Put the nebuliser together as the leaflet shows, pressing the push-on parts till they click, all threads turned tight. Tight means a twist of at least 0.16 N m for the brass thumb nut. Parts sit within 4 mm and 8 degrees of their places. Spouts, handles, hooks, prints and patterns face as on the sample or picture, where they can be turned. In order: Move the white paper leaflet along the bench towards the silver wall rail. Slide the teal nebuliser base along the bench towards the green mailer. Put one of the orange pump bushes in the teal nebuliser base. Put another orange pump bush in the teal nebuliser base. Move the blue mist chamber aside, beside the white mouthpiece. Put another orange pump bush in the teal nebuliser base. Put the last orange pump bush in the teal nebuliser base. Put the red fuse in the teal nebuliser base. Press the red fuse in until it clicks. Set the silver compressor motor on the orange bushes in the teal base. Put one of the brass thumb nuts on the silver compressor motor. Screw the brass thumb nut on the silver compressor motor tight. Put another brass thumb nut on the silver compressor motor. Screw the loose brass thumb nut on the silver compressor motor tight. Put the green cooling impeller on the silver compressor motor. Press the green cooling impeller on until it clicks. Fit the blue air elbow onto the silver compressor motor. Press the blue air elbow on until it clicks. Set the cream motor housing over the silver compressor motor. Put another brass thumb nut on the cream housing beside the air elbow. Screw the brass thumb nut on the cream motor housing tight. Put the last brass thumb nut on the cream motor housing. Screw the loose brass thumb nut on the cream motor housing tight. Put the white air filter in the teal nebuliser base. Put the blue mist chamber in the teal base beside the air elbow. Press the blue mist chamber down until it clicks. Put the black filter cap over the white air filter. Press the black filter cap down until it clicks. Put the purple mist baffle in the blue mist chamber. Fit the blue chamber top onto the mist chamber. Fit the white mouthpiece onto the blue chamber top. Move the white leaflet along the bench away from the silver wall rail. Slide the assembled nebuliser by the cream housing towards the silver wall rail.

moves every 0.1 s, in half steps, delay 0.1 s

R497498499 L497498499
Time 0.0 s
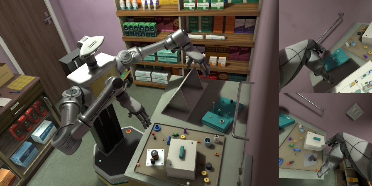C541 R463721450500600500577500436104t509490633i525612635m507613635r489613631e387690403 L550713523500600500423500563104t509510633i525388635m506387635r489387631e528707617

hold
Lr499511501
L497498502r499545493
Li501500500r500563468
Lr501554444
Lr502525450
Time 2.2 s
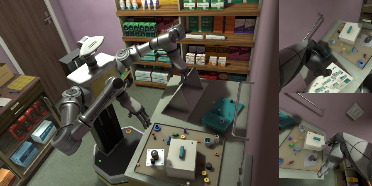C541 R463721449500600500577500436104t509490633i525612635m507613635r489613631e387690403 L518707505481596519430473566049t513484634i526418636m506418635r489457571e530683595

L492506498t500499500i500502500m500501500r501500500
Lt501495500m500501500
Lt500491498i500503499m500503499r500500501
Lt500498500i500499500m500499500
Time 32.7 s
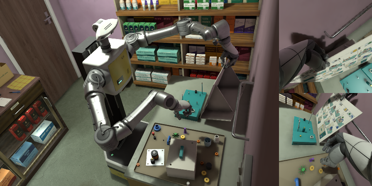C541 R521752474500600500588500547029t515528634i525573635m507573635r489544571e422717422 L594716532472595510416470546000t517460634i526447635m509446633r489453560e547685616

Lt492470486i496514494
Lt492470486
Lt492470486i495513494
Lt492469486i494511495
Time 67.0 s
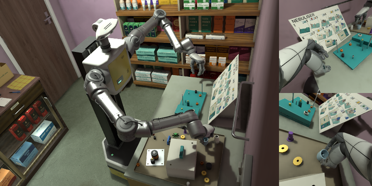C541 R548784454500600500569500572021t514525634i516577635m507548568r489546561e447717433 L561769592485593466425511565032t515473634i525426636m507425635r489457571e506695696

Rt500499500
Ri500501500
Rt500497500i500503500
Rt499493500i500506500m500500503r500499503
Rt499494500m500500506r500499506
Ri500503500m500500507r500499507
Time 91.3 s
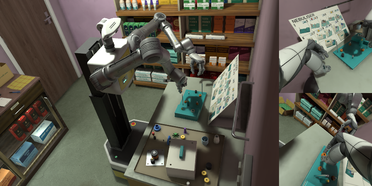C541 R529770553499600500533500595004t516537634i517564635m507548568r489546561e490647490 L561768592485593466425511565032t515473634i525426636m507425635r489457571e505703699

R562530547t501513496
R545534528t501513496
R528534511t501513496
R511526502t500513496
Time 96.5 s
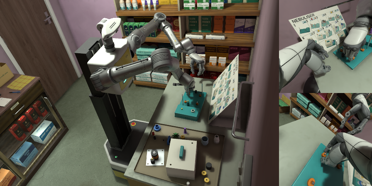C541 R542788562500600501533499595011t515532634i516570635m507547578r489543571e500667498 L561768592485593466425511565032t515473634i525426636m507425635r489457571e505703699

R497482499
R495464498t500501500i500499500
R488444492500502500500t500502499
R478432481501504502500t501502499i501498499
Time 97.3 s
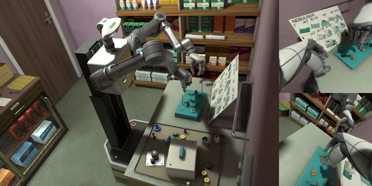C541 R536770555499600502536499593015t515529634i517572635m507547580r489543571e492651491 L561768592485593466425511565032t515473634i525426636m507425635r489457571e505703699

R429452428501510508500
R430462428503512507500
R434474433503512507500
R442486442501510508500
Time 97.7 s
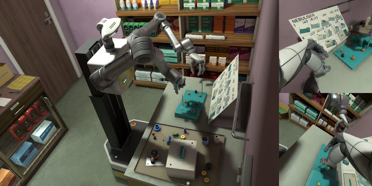C541 R522760541495600503544499590014t515529634i517572635m507547580r489543571e481639479 L561768592485593466425511565032t515473634i525426636m507425635r489457571e505703700

R457500458500506506500
R472510472
R486510486501502502500
hold
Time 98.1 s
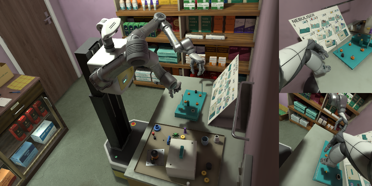C541 R513759532492600505548500588014t515529634i517572635m507547580r489543571e475636472 L561768592485593466425511565032t515473634i525426636m507425635r489457571e505703700

hold
R496498500
hold
hold
hold
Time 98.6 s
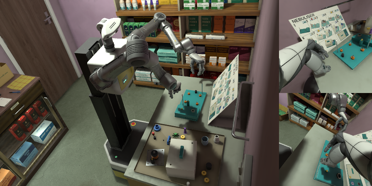C541 R512760532491599505549500587014t515529634i517572635m507547580r489543571e475636472 L561768592485593466425511565032t515473634i525426636m507425635r489457571e505703700

R495500504501498502500
R487502511503496503500
R482504520508496505500
R474506527514494508500
R469504533517492511500
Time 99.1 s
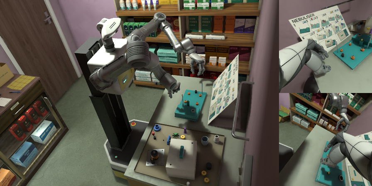C541 R511760534489599507547499588014t515529634i517572635m507547580r489543571e475638470 L561768592485593466425511565032t515473634i525426636m507425635r489457571e505703699

R466502536519490512500
R467496538521488511500
R466492536523488511500
R467488532524490508500
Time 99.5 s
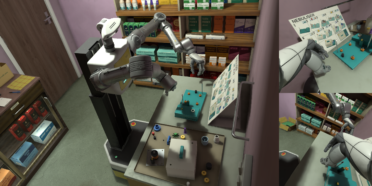C541 R505761541481597517542493590014t515529634i517572635m507547580r489543571e476650458 L561768592485593466425511565032t515473634i525426636m507425635r489457571e505703699

R470484522524492508500e480604418
R476480511524494506500e468614414
R482478496523496504500e455620412
R487480481520498501500e444622418
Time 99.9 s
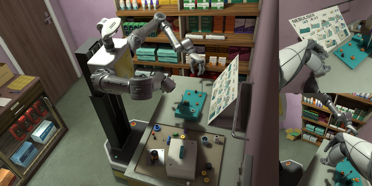C541 R499758547474592530537481591014t515529634i517572635m507547580r489543571e473668443 L561768592485593466425511565032t515473634i525426636m507425635r489457571e505703700

R492482467516502498500e431620423
R495488453514506497500e419616430
R496494437509510495500e409606438 Le503504497
R496502425502512495500e402592449
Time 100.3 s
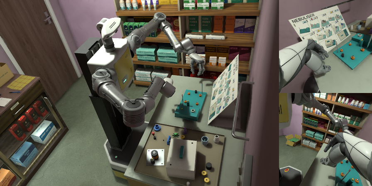C541 R497754543474588541536470588014t515529634i517572635m507547580r489543571e459690428 L561768592485593466425511565032t515473634i525426636m507425635r489457571e505703700

R496508414496514495500e399584459
R493514407492516496500e398572467
R487518402489518498500e393556471
R483522402485518499500e401540479
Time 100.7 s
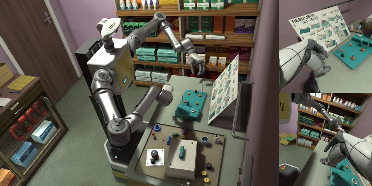C541 R497755525482589542544469584014t515529634i517572635m507547580r489543571e438707418 L561768592485593466425511565032t515473634i525426636m507425635r489457571e505703700

R478522401481518501500e405532486
R475522405479516501500e413520490
R471522410480516503500e421514495
R470520419481514505500e433506497
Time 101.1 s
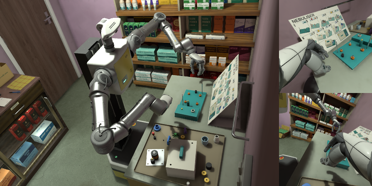C541 R493760504487593533555479581014t515529634i517572635m507547580r489543571e417713415 L561768592485593466425511565032t515473634i525426636m507425635r489457571e505703700

R472516429482512504500e442504500
R475510439482510504500e453500500
R477508451484508504500e464498501
R482506464488506502500e475498501
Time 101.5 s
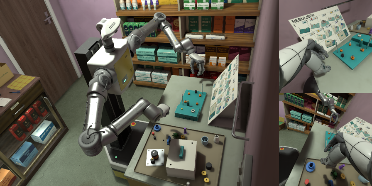C541 R488763490487596524562489578014t515529634i517572635m507547580r489543571e404714414 L561768592485593466425511565032t515473634i525426636m507425635r489457571e505703699

R487504477493504503500e485500501
R491500488
hold
hold
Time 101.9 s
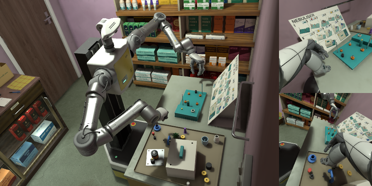C541 R485765482486597518565496576014t515529634i517572635m507547580r489543571e399713415 L561768592485593466425511565032t515473634i525426636m507425635r489457571e505703699

hold
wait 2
R499500503
hold
R499498503
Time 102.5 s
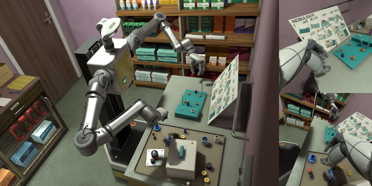C541 R485765483486597517565496576014t515529634i517572635m507547580r489543571e399713415 L561768592485593466425511565032t515473634i525426636m507425635r489457571e505703699

hold
hold
R485506495499498498500
R471514490
R456526484499498498500
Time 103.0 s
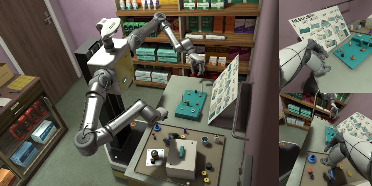C541 R485765482486598517565496576014t515529634i517572635m507547580r489543571e399712415 L561768592485593466425511565032t515473634i525426636m507425635r489457571e505703699

R449536483497498499500
R453546483497496499500
R465550485
R479546491
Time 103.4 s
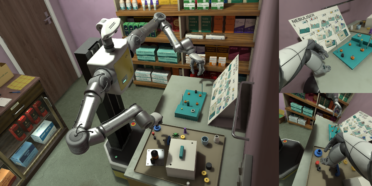C541 R476772479487598516563496577014t515529634i517572635m507547580r489543571e390709415 L561768592485593466425511565032t515473634i525426636m507425635r489457571e505703699

R490536497
R496520500
hold
hold
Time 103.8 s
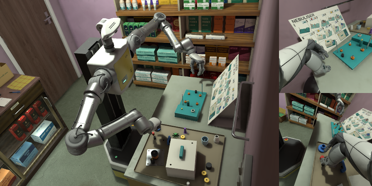C541 R473780478487598516563496578014t515529634i517572635m507547580r489543571e388712416 L561768592485593466425511565032t515473634i525426636m507425635r489457571e505703699

hold
R498512501
R498526501t500501500i499499500
R498532501t501504500i500496500
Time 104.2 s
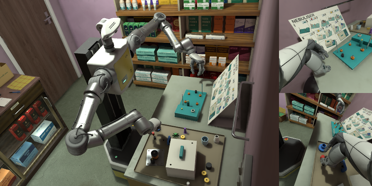C541 R473782478487598516563496578014t515529634i517572635m507547580r489543571e387712416 L561768592485593466425511565032t515473634i525426636m507425635r489457571e505703699

R499524498
R497514499t500504500i500496500
R498504501499500498500t500503500i500496500
Rt500503500i500496500
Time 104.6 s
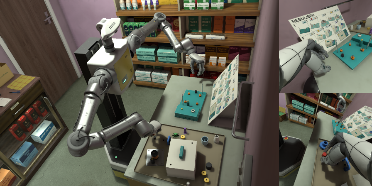C541 R473786478487598516563496578008t516534634i517568635m507547580r489543571e388716417 L561768592485593466425511565032t515473634i525426636m507425635r489457571e505703699

Rt500503500i500496500
Rt500501500i500498500
Rt500507498i501492498m500500498r500500498
R498496501t501513496i502487495m500500496r500500497
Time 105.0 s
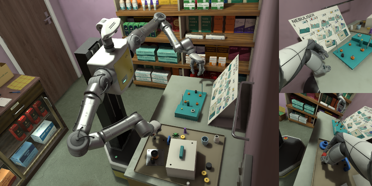C541 R473786478487598515563496578004t516535634i517565636m507547580r489543571e387716417 L561768592485593466425511565032t515473634i525426636m507425635r489457571e505703699

R498482501t502516495i503484494r500500497
R499466503t502517494i503484494m500500497r500500497
R499458509500498500500t501517495m500500497r500500497
R499456522500496500500t501516495m500500497r500500497
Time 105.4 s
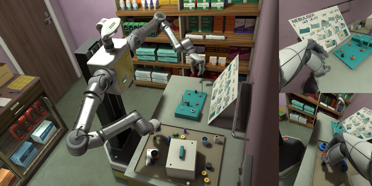C541 R473783478487598515563496578002t516537634i518563635m507547576r489543568e387714416 L561768592485593466425511565032t515473634i525426636m507425635r489457571e505703699

R508456540500492500500t501516495m500500497r500500497
R518460560501488502500t501516494m500500497r500501497e545582507
R527466567500486500500t501516494m500500497r500501497e553688538
R531474561502486499500t502516495m500500497r500501497e568736573
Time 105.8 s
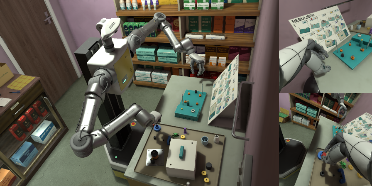C541 R475775485486598514559496581002t516537634i518563635m507547573r489544564e392717416 L561768592485593466425511565032t515473634i525426636m507425635r489457571e505703699

R531476555500488500500t501516495m500500497r500501498e583692580
R537476565500486500500t502516495m500501497e608612562
R550474582500480500500t502516495r500502499e632550540
R562476592500476500500t502516495e647522535
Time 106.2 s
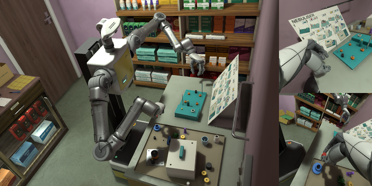C541 R482769498485598514551496586002t516537634i518563635m507548569r489545561e408754429 L561768592485593466425511565032t515473634i525426636m507425635r489457571e505703699

R568478592500476500500t502516495e649508540
R570480591500478500500t502516495e643504551
R572482591499476498500t502516495
R573484588501476497500t502516495
